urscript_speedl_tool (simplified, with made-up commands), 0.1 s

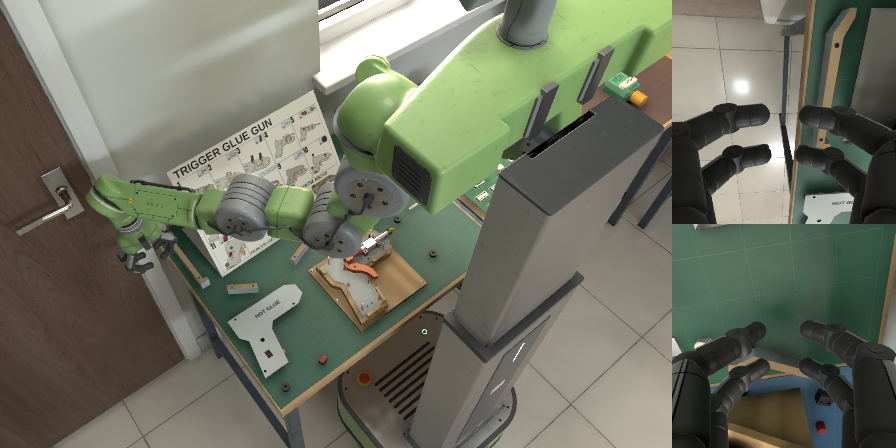R 78 1185 1135, -2 100 7, -52 -7 85, 27, tips 19 -22 147, 18 21 147, -18 21 147, -18 -21 147. L -431 1171 746, 8 100 6, 78 -10 62, 21, tips 18 18 130, 18 -19 131, -18 -18 130, -18 18 130. Base. Camera 2009, 0 81 58, 100 0 0

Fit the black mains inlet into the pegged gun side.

right: speedl(in_tool([-0.021, 0.038, 0.028, -0.06, 0.03, -1.06]), a=5)
right: rq_move(200)
right: set_thumb([0.000, 0.000, 0.000])
right: set_index([0.000, 0.000, 0.000])
right: set_middle([0.000, 0.000, 0.000])
right: set_ring([0.000, 0.000, 0.000])
left: speedl(in_tool([0.000, 0.000, 0.000, 0.00, 0.00, 0.00]), a=5)
left: rq_move(213)
left: set_thumb([0.000, 0.000, 0.000])
left: set_index([0.000, 0.000, 0.000])
left: set_middle([0.000, 0.000, 0.000])
left: set_ring([0.000, 0.000, 0.000])
set_base([0.000, 0.000, 0.00])
